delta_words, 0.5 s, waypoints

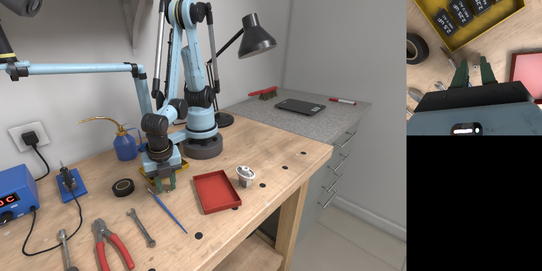R -136 396 459, -6 99 16, 94 0 34, 28. Camera 416, -3 46 89, 100 7 0

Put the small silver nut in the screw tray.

R down 3 close 28
